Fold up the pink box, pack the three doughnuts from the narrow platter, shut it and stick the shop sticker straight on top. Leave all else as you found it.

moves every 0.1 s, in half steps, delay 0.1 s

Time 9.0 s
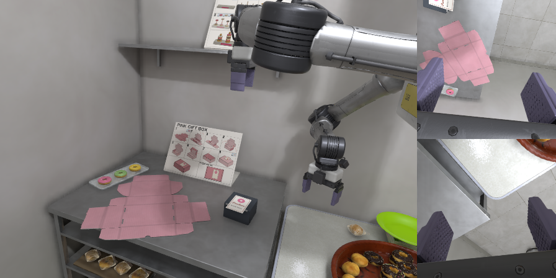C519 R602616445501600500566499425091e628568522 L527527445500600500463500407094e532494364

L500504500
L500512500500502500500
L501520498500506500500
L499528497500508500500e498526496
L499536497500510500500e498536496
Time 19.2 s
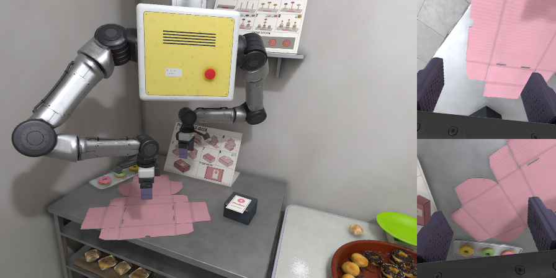C519 R478627535501600499482499402091e556574558 L450637466499600505483495598094e385567421

R451584438502474501500 L499622502
R451584435499474502500 L500612500
R450582437499474502500 L498572499
R451582438502474501500e430528464
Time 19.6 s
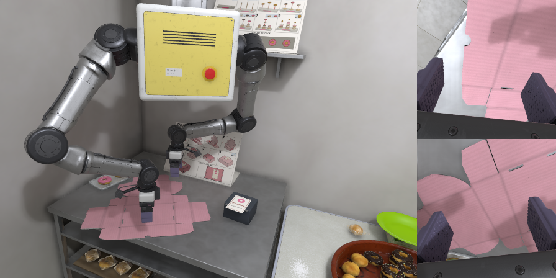C519 R470642524501600499499499400091e546580552 L450657466499600505483495598094e388572425

R450582437502474501500
R452578440502476501500
R470550461499484502500
hold
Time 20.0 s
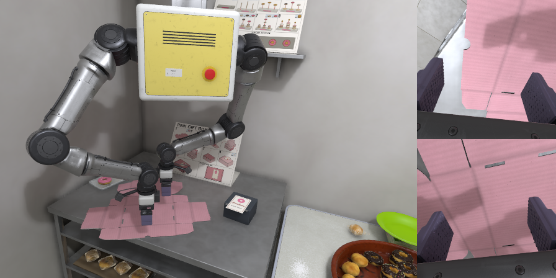C519 R460658511500600500516500401091e532585543 L450658466499600505483495598094e389573426

L502500501
R501498503500500500500
hold
hold
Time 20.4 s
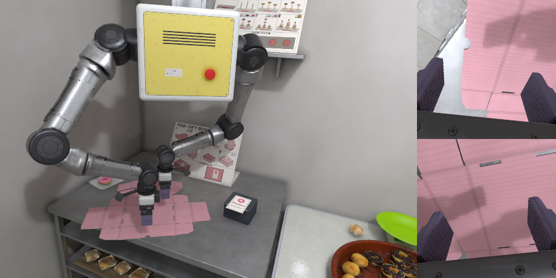C519 R459659510500600500518500402091e530586542 L450658466499600505483495598094e389573426

R501548505 L500552507
R502592508 L500600512
R506598506 L500604512
R507570504 L500570507
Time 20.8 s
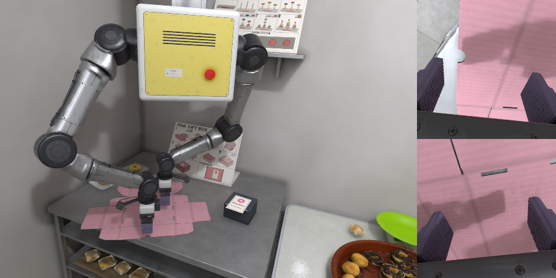C519 R460671512500600500518500402091e529588538 L450671467499600505483495598094e392577429

R507548500 L498536503
R509532501e492502490 L499514502
R507520500 L500502500
hold
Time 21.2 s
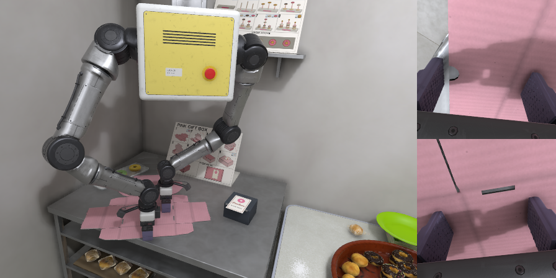C519 R460678512500600500518500402091e526589534 L450678468499600505483495598094e396580433

hold
R508522498 L499502509
R509522496 L497502517
L496502526
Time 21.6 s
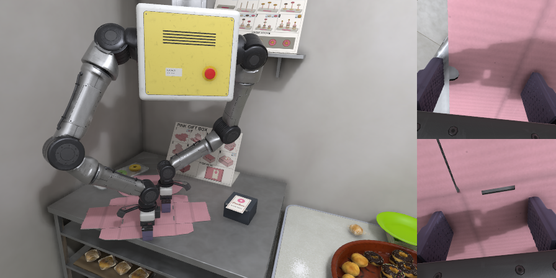C519 R460678512500600500518500402091e526589535 L450678468499600503483496598094e395580433

L495500527
L497490524
L496480526
R509522494 L496470526
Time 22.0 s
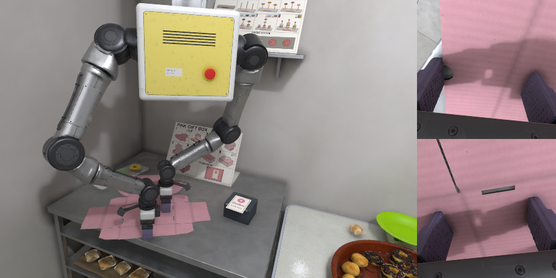C519 R460678512500600500517500401091e526589535 L449677469499600502483497599094e395581434

L497464528
L497456536
L491456537
L468474518
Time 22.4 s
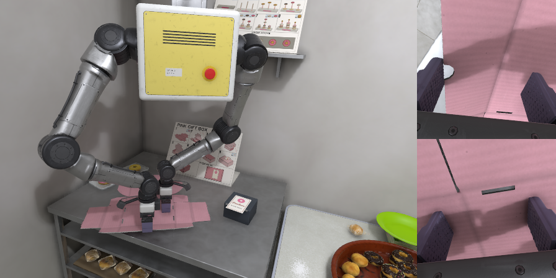C519 R460678512500600500517500401091e526589535 L449670472499600502483498599094e392579433

L441496490
R509522494 L420508465
L430512450
L451534465
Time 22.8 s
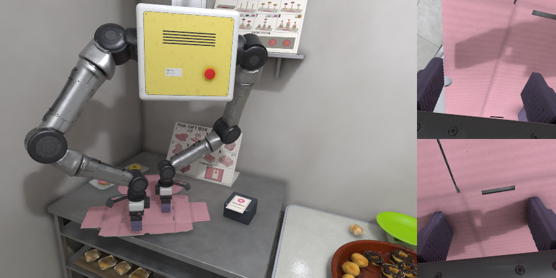C519 R460678512500600500517500401091e526589534 L437669469499600504483495598094e384574431

L470554484
L490540505
L491508518
L494478522
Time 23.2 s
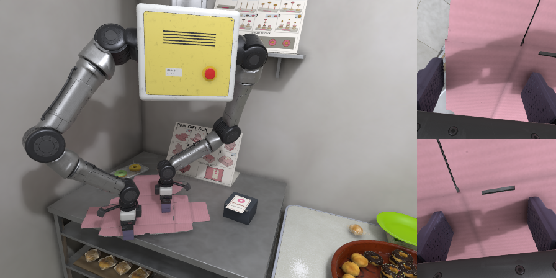C519 R460678512500600500517500401091e526589534 L432676467499600505483495598094e382574432

L495464523
L493454535
L491452549502500501486
L489458557
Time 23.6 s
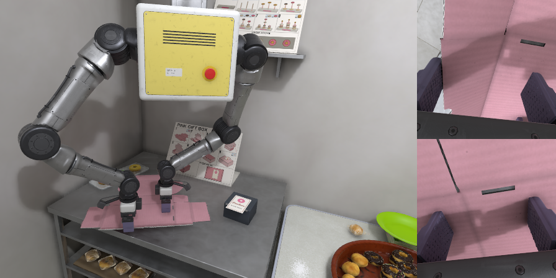C519 R460678512500600500516500401091e526589535 L431669471499600503483497599094e379572433

L489470557504498500472
L490486555
L489498552504498500460
L492510547503500502466
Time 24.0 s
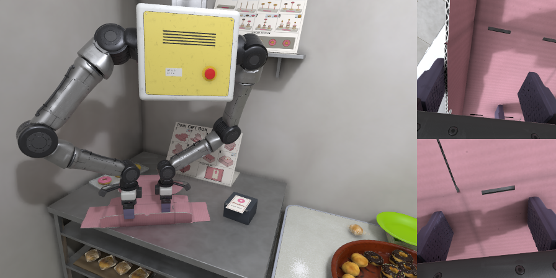C519 R460678512500600500516500401091e526589534 L429663480500600504483496598082e375572437

L494520541502500501460
L495532535502500501468
L494542529
L496546521
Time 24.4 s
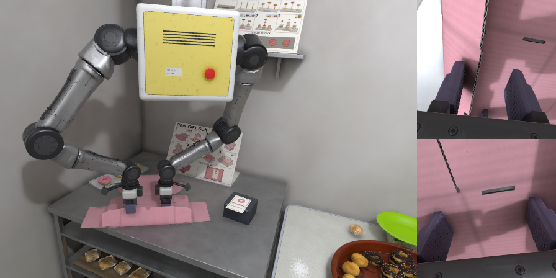C519 R460678512500600500516500401091e526589534 L428668488499600504483496598045e376575442

L496548518
L496544518
L498530511
L499492497
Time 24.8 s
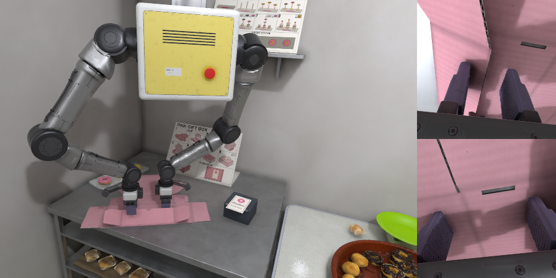C519 R460678512500600500516500401091e526588534 L428671490500600502483498599038e377578445

L500450484508498502505
L494422464
L487420441502500501500
L471446412
